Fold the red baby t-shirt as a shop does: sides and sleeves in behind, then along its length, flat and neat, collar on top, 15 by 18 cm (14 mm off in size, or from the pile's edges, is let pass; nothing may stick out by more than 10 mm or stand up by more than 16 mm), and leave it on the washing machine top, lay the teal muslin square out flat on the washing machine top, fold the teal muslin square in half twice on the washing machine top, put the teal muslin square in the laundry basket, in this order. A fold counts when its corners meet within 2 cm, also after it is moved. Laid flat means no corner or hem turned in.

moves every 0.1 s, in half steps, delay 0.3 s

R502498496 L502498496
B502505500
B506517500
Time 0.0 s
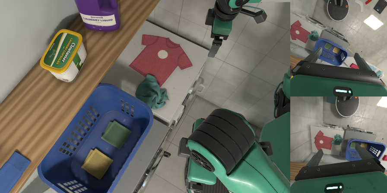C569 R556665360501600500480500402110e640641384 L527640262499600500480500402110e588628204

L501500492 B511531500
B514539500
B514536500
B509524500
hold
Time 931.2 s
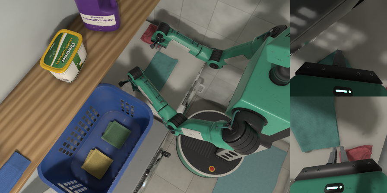C569 R517837464490599506411488545010e606807426 L479850399491599505476493597000e542803323

R500502494500508502500 L512490503498526504500
R502504494500510502500 L512492503498528504500
R502506494500510502500 L514492505498530502500
R502506494498508502503 L515494507498530502500
R503508492498508500503 L515494509498530504500
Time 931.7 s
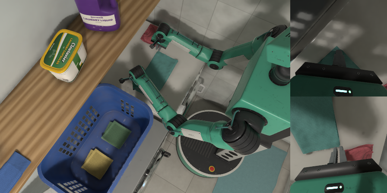C569 R517838463489599507415487551008e606808424 L482847400490599506498494600000e541803321

R504510494500510500489 L515494511498530504500
R502510494500510502500 L515494511498530504500
R502508494500508502500 L513496509498528504500
R502510496500508502500 L511498509498526502500
R502510498500508502500 L511500509498526502500
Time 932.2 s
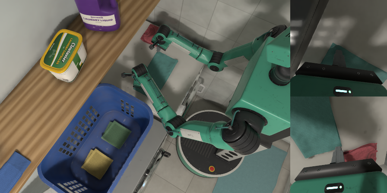C569 R517841462489599506419487558000e606809421 L485846403489599506526497597000e539803320

R502512498500508502500 L509502509498524502500
R502512498500508500500 L509506509498522502500e499496508
R502512498500506500500 L507506509498520502500
R502508498500504502500 L505506506500516502500
R502504498 L502502502
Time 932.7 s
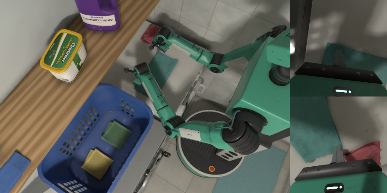C569 R517844462488599507424487564000e607810419 L487847406489599506546500589000e538802320

L502500500500502500500
hold
L502498498
hold
hold
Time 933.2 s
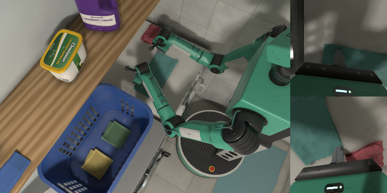C569 R517845462488599507425486564000e607810419 L488848407488599507551500586000e537802320

hold
R502504498 L502502500
R502510498 L502506500
R502514498500502498500e499500508 L500508500
R502514498e499498508 L500510498
R502512500 L502510500
R502510498 L502508500502502502500
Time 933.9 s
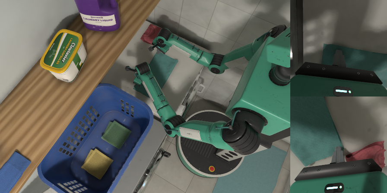C569 R517847461488599507425487565000e608810419 L488850407488599507551500586000e538802321

R502506498
L500500496500500500500
hold
hold
hold
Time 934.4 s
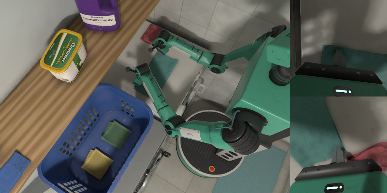C569 R517850462489599507425487565000e608810419 L488852407488599507551500586000e538802320

R502500498 L502500500
R502502498 L502502500
R502504498 L500504498
R500504500 L500504498
hold
hold
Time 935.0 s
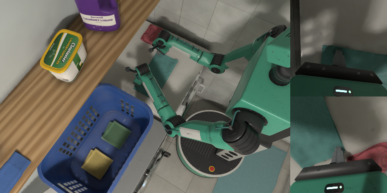C569 R518850461488599507425487565000e608810419 L488852407488599507551500586000e538802320

hold
R500504500500498500500 L502506498500498500500
R498504500500496500500 L506506495500496500500
R496504502500492500500 L513504491502492500500
R496504502502490500500 L515506489502492500500
R496504502502490500500 L517506489502490500500
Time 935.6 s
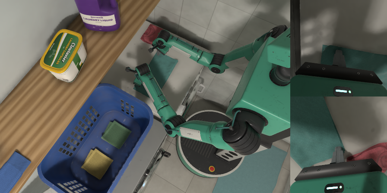C569 R517850462488599507424487564000e608810420 L488852407488599507550500587000e538802320

R494504501502490500500 L519508488502490500500
R492504501500488500500 L521508486502488500500
R492502499500486500500 L521508486502488500500
R492502499502486500500 L523510486502488500500
R492504499502486500500 L525510484502486500500
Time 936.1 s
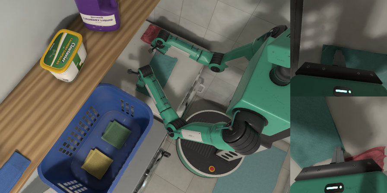C569 R515850462488599507419486556000e607809421 L492852405486599509542498591000e542806317

R492504499502486498500 L526510482502486500500
R492504497502484498500 L526510482502486500500
R490502497502484500500 L526510482502484498500
R488504495502484500500 L528512482502484498500
R489504493502484498500 L530512482502484500500
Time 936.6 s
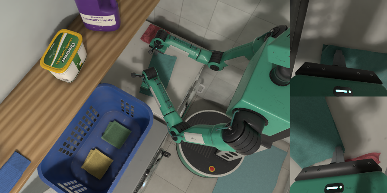C569 R513850462488599507412486545000e605808423 L497852402484598510531496595000e547809313

R489504491502482498500 L530512480504484500500
R487504491500484500500 L528512480504484498500
R485504489500484500500 L528512480504484498500
R487504487502484498500 L528514480502486500500
R489504485502482498500 L530514480502486500500
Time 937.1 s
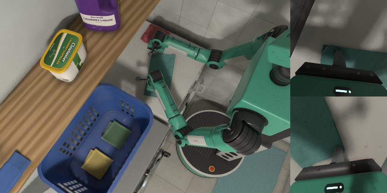C569 R510850460488599507406486531000e604806425 L503852398482598511517492598000e553813309

R489504483502484498500 L530514480502484498500
R491504483502484498500 L530514480504484498500
R491504483502484500500 L528514480504486498500
R491504483500484500500 L528514480502486498500
R492504481500486498500 L526514482502488498500
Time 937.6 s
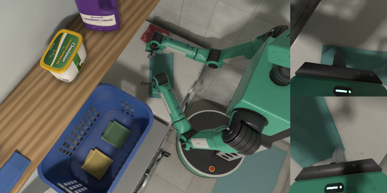C569 R506850457488599507402487517000e602805425 L510852394480597512504488599000e560817305

R490504481502488498500 L526514482502488498500
R491504483502488500500 L524514482502488498500
R493504483502488500500 L523514484502488498500
R493504483500488498500 L521512486502490498500
R493506485500488498500 L521512486500490498500
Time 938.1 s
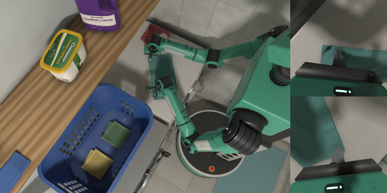C569 R503850452488599507401487504000e600804425 L516852390478597513491484598000e566819301

R493506487500490500500 L519512486500490500500
R493506485502492500500 L517512487502492500500
R495506488502494500500 L513512491
L507512493500498498500
hold
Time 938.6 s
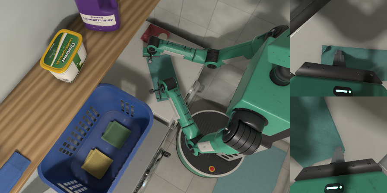C569 R501850449488599507401488495000e599804424 L520851388477596514483482597000e571820299

hold
L504512494
R499504494500496500500 L509510493498496498500
R497504490500494500500 L513508491500494498500
R493504485500492500500 L515508489500494500500
R493504483500492498500 L517508487500492500500
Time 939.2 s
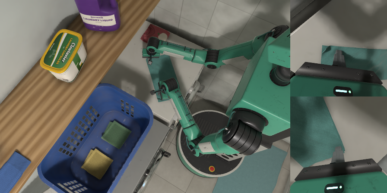C569 R501850449488599507401488494000e599804424 L520851387477596514483482597000e572821298

R494504481500490498500 L517508487502492498500
R492504481500490500500 L517508487502490498500
R492504481502490500500 L517508487502490498500
R492504481502488498500 L517508489502490498500
R490504479500488498500 L517510489502490498500
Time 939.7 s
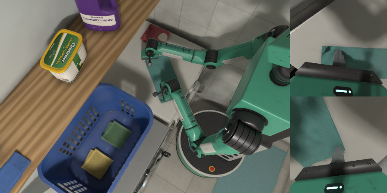C569 R499850445488599507402489486000e597803423 L524851385476596514476480595000e576822296

R490504479500488500500 L519510488502488500500
R490504477500486500500 L519508488502488500500
R490504477502486498500 L519510488502488498500
R488504477502486498500 L517510489502488498500
R486504477502488498500 L515510489504488498500
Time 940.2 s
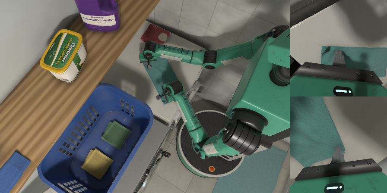C569 R496850440488599506404490474000e595802421 L528851383475596514466477591000e582822294

R486504475500488500500 L515510489504488498500
R488504475500486500500 L515510489502488498500
R488504475502486500500 L515510489502488498500
R486504475502486498500 L515510491502488498500
R486504473502486498500 L515510491504486498500
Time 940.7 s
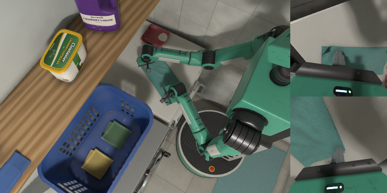C569 R492850434488599506407491464000e591800420 L530851381474595515457474586000e587823293

R486504475500486500500 L513508491504486500500
R486504475500486500500 L513510491504488500500
R486504473502486500500 L513510491502488498500
R486504471502486498500 L513508491502488498500
R486504473502488498500 L513508493504488498500
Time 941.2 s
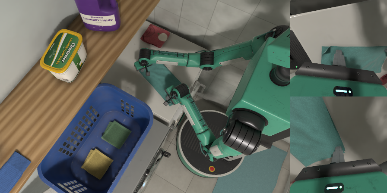C569 R489850428488599506412493453000e588797417 L533851379472595516447471579000e593823292

R484504471500488500500 L511508493504488498500
R485504469500488500500 L509508493502488498500
R485504467502486500500 L509508493502488498500
R485504467502486500500 L508508495504490498500
R485504467502488500500 L508508495504490498500
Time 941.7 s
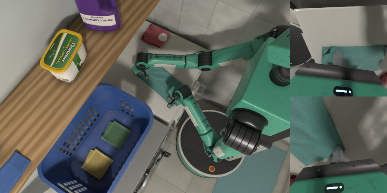C569 R484850420488599506419494442000e584794414 L535851378471594517437468571000e598823291

R487504469500488498500 L508508495504490498500
R490504471500488498500 L510506495502488498500
R492504473500488500500 L510506495502490500500
R496504480502488500500 L508508495502490500500
R499504484502490500500 L509508493504490498500
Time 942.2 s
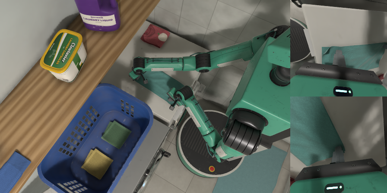C569 R480850412489599507425496434000e580791410 L536851377470594518432465564000e602822291

R503504488500492500500 L511508491502492498500
R507504491500494500500 L513508491500494500500
R511504493 L515508491500498500500
R515504491 L519508490
R519506492 L521510488500500500500
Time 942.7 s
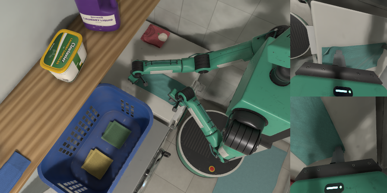C569 R479850408488599507432497427000e579791409 L538851376467593518426463557000e606822290

R521506490 L521510488
R521506490 L521512488
R521506490 L521512488
R521508492 L521512488
R519508494 L519512488
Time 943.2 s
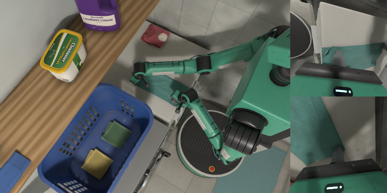C569 R483850405488599507432496427000e583795408 L542851374466592519426462556000e609821287

R514508495
L508512495
hold
hold
hold
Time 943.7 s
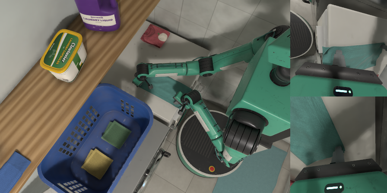C569 R486850403487599507432496427000e586797408 L545851372466592519426461556000e612821285

R504494500 L506504497500500500500
R506482500500504500500 L508494495502500502500
R508470501502506502500 L508486495504502504500
R510466499502506502500 L508478497503502506500
R512470499500508502500 L510482495503500506500
R514478501498512504500 L508486495504500504500
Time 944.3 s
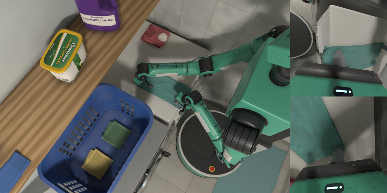C569 R487847404487599507430496428000e587798408 L546850372465591521427460555000e613820283

R520482504497514508500 L506490497506500504500
R526484504497516508500 L506490497505500506510
R534484505497518508500 L508492495505500506506
R540484505495520508500 L508492495505500506507
R546484508495520510500 L508492495505500506500
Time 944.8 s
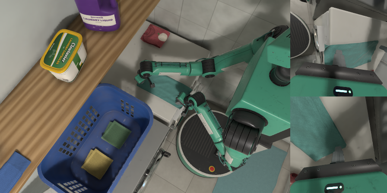C569 R492840404483598507422491438000e592803407 L548846370460588525430453554009e615819279

R553486510495522510500 L506492495507500507504
R557488509495522510500 L507494493507500507500
R561488509495522510500 L507494493505500506500
R565488509495522510500 L509494493505500506500
R567490510495522510500 L509496493507500507503
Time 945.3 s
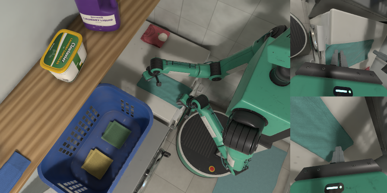C569 R505837407476597506413481455000e606811405 L549844369455584530433446551006e618818273

R570492506495524510500 L507496493507500507500
R568494504495524510500e570524484 L507496491507500507500
R564496499495524510500e570520482 L509498491507500507500
R560498497495522512510 L509498493507500509505
R561498493493518513507 L509498493507500509500
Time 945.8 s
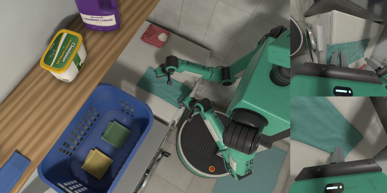C569 R523835409468595507408471476000e624819401 L551844367450579535436439547008e620816267

R563500491493516515507 L509498493507500509503
R563502489493514517500 L511498493507502509500
R563504487495514518504 L511498493507502509503
R565504485495514518500 L511498493507500509500
R566504483493514517500e599494470 L511498493507500509503
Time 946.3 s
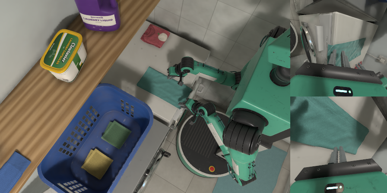C569 R539835407457590507410457493010e645822394 L553843365445573540441432543019e623813260

R564506483493514517500e601488472 L511498493507500509500
R562508483493512517505e597482468 L511500493507500507503
R560508483495512518500e597476466 L511500493507500507500
R556508481495514518503e593470466 L509498493507500509503
R552510480493514515500 L509498493507500509500
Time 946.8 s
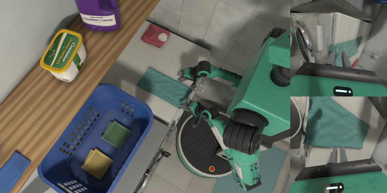C569 R555837403444582507418443507015e671820385 L555843363440566545446425538025e627809255

R548510480493512515504 L509500493505500508504
R542510479495510518500 L509500493507500509500
R538508479497510518508 L507500493507500509508
R534512479498508520500 L507502493509500511500
R532514477498506522507 L505506492511500515507
